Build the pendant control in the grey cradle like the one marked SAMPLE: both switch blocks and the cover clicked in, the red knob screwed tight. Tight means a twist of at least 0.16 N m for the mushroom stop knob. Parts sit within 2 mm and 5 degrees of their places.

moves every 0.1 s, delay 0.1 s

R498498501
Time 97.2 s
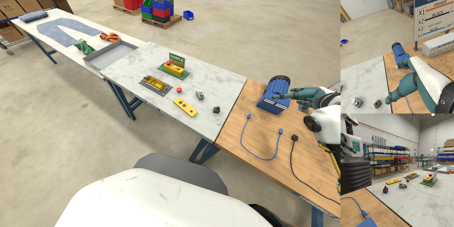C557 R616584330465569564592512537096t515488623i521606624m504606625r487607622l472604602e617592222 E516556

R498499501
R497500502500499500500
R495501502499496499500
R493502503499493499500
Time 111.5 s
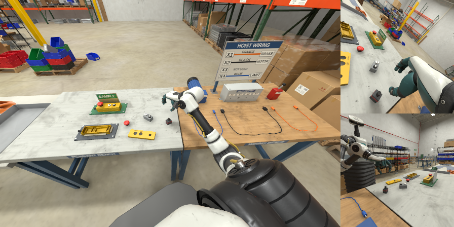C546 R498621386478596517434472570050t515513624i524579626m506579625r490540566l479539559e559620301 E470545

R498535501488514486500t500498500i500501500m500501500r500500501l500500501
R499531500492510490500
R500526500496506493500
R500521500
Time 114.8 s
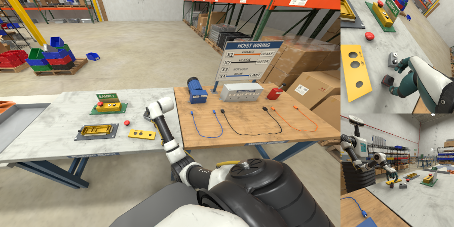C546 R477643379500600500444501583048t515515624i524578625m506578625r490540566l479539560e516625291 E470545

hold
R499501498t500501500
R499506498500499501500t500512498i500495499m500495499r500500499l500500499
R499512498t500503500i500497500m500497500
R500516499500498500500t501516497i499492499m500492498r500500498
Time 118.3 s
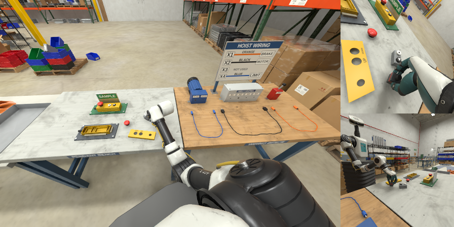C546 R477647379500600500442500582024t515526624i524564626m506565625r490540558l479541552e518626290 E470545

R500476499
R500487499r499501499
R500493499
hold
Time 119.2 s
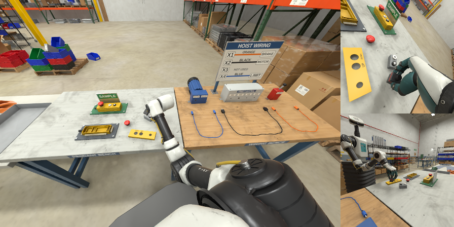C546 R477639379500600500442500582024t515526624i524564626m506565625r490543556l478542551e516624293 E470545

B508496537
B511495548
B514494557
B516493566
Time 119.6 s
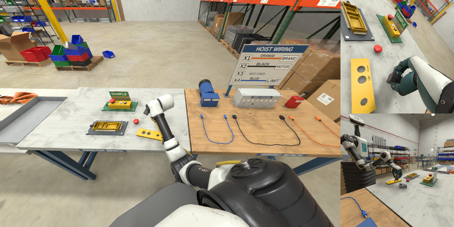C546 R477639379500600500442500582024t515526624i524564626m506565625r490543556l478542551e516624293 E470545

B517492572
B518492576
B519492578
B518492578
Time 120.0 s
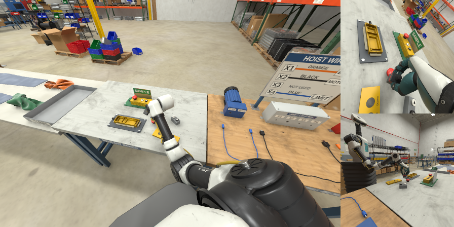C546 R477640379500600499442500582024t515526624i524564626m506565625r490543556l478542551e518624291 E470545

B518492577
B517493570
B515494563
B512494554
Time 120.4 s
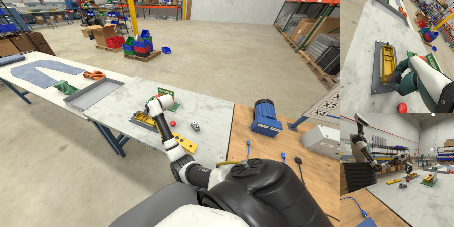C546 R477640378500600499442501582024t515526624i524564626m506565625r490543556l478542551e517624291 E470545

B510495544
B508496534
B505498520
hold
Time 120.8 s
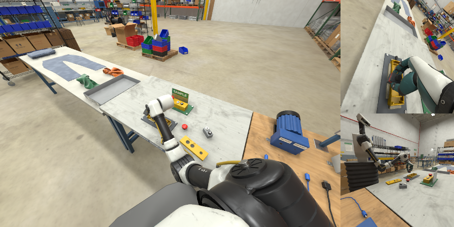C546 R477640378500600499442501582023t515526624i524564626m506565625r490543556l478542551e516624292 E470545

hold
hold
hold
hold
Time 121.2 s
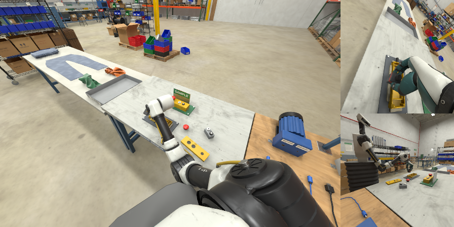C546 R477639379500600500442500582023t515526624i524564626m506565625r490543556l478542551e516624293 E470545

hold
Rt506536485i496478491
hold
hold
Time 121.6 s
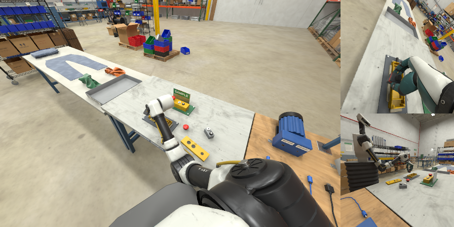C546 R477640379500600499442501582024t515526624i523565626m506565625r490543556l478542551e516624293 E470545

R498498504500497500500
R495499512500493500500
R492499524500487500500
R488501532501482500500
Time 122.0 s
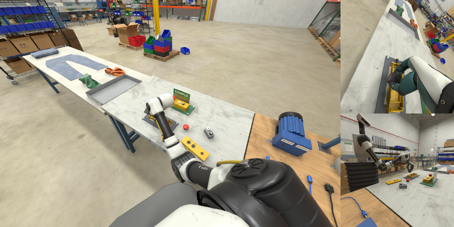C546 R476640382500600499438501578023t516526624i522565626m506564625r490543556l478542551e517623295 E470545

R488503536501480500500
R489507532501482501500
R492509522501487501500
R495510511501492500500
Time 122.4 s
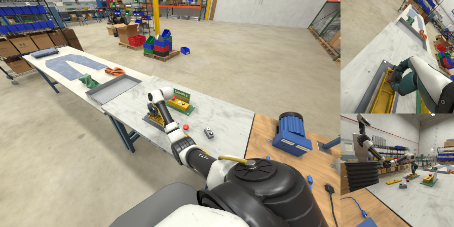C546 R472642395500600499421501561023t516526624i522565626m506564625r490543556l478542551e517614308 E470545

R497507502t503536486i498478492m500485494
R499503500
hold
hold
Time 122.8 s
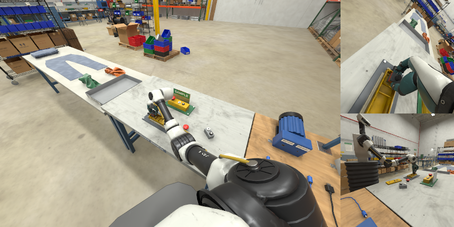C546 R471645397500600500418500557024t515526624i523564626m506565625r490543556l478542551e516611311 E470545

hold
R500500498
R500502497500499500500
R500505497
R500506498500499500500
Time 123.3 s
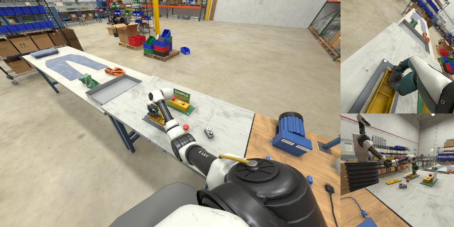C546 R471646397500600500418500557024t515526624i523564626m506565625r490543556l478542551e516612311 E470545

R499507498
R499507499
R499507498
R500505499
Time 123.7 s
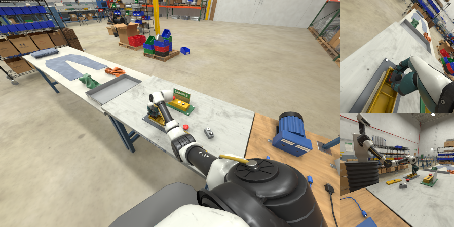C546 R471650396500600500417500556024t515526624i523564626m506565625r490543556l478542551e517612310 E470545

hold
hold
R500505498
R500508498
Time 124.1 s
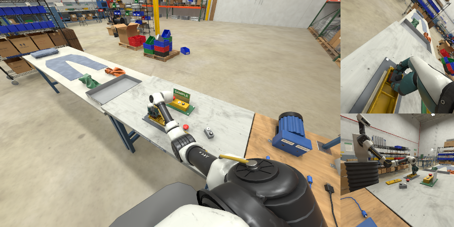C546 R471651397500600500417500556024t515526624i523564626m506565625r490543556l478542551e516612311 E470545

R500511498
R500514498
R500515498499499500500
R500516498t504536485i497480492m499484492
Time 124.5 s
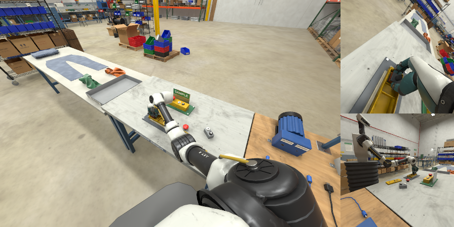C545 R470651398500600501417499556023t515526624i523564626m506565625r490543556l478542551e516612312 E470545

hold
R500515498
R501508498
R501501498
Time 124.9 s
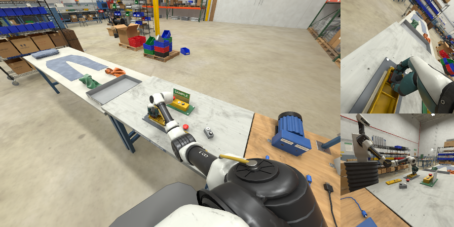C545 R470651398499600501417499555023t514525624i522563625m506564624r490543556l478542551e516612312 E470545

R501497498
R500494498
R500493498
hold
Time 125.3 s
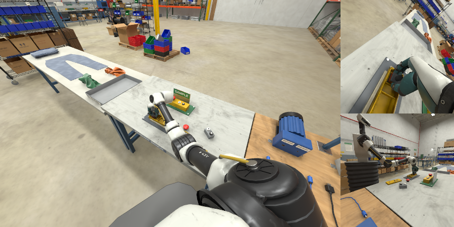C546 R471651396500600499417500555024t514525624i522564625m506564624r490543556l478542551e517612310 E470545

hold
hold
hold
hold
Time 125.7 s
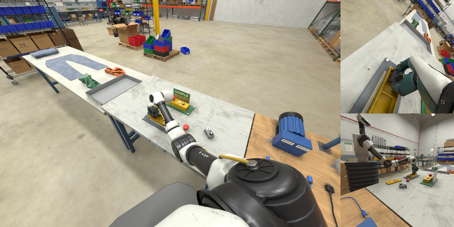C546 R471650396500600500417500555024t514525624i522564625m506564624r490543556l478542551e517612310 E470545

R500497499
hold
hold
hold
R500501499t503528490i499485495m500488495
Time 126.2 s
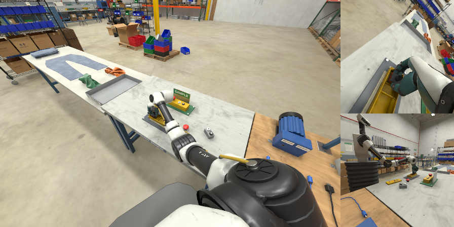C546 R471650396500600500417500555024t514525624i522564625m506564624r490543556l478542551e517612310 E470545

R500503499t501510498i500495499m500496499
R500503498t500499500i500501500m500501500
Rt500497500i499503500m500503500
Rt500495500i499505500m500504500
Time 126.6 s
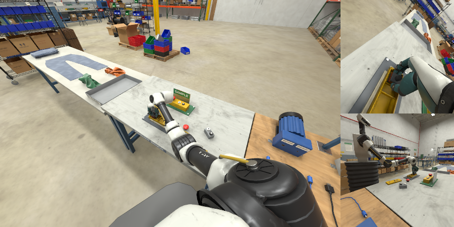C546 R471651397500600500417500555027t515524624i523566626m506566625r490543556l478542551e517612310 E470545

R500498498t500494500i500508500m500508500r500498503l500499502
R500494499t500497500m500509500r500496505l501498505
R499488499i501504499m500509500r500499505l500499504
R499479499501500500500t501501500m500507500r500499503
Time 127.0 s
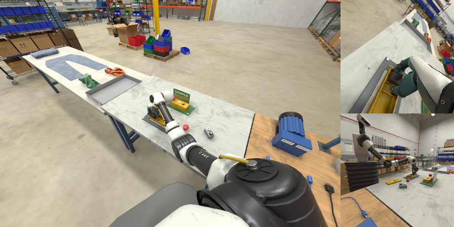C546 R471650396500600500417500555039t514519624i523573626m506573625r490540560l478540554e517612310 E470545

R500472497503501501500i501500500m500500501r500500502l500500502
R502470494509502504500m500497500r500500502
R504473491516502508500t500501500m500496500r500500502
R505479488522503511500r500500502l500500502
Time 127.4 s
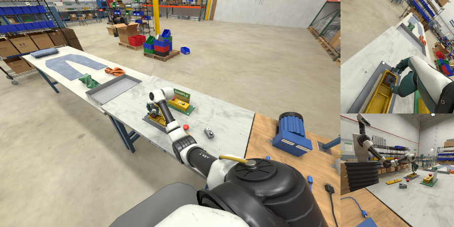C546 R471640396496600507418493556040t515520624i524574625m506575625r490541563l478540557e518613309 E470545

R506483486527503514500r500500502
R506486485529503515500r500500502
R506487485530503516500r500500502l501500501
R505487486528503515500
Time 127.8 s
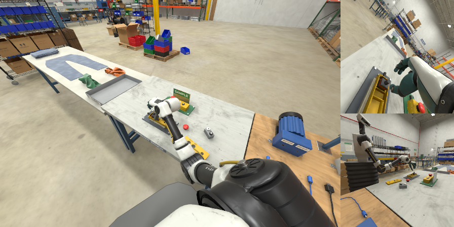C546 R473633392478586546426455549038t515520624i524573625m506574625r490540565l478540559e529628290 E470545

R504489488525503514500
R503491491520503511500l500499501
R502494493514502508500
hold
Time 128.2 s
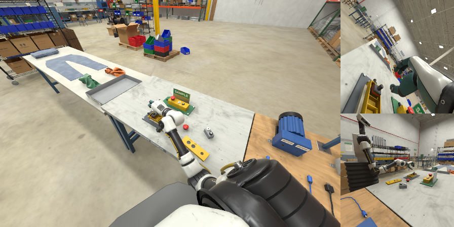C546 R474629390469568566435434537038t515520624i524573625m506574625r490540566l479539560e534632280 E470545

R500499498503500502500
hold
hold
hold
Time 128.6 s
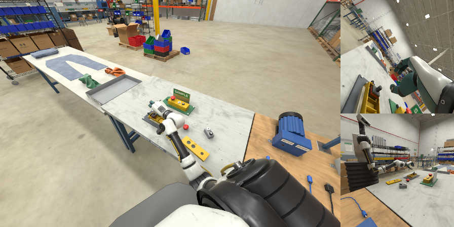C546 R474629389467564569437430535038t515520624i524573625m506574625r490540566l478539560e535633277 E470545

hold
B500500499
B498500492
B494500479
B489501464
B486501451
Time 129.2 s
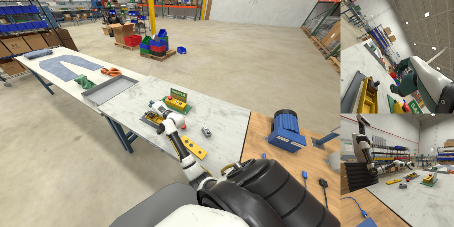C546 R475629389467564569437431535038t515520624i524573625m506574625r490540566l478539560e536633276 E470545

B483501440
B480501432
B478502426
B479502425
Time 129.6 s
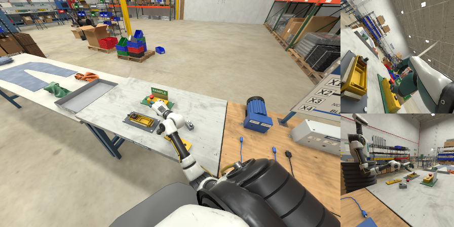C546 R474629389467564569437430535038t515520624i524573625m506574625r490540566l478539560e535633277 E470545

B480502430
B482501435
B484501443
B488501456
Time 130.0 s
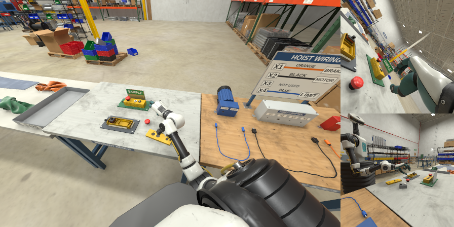C545 R474629390467564569437430534038t515520624i524573625m506574625r490540566l478539560e533633279 E470545

B491500471
B496500486
hold
hold
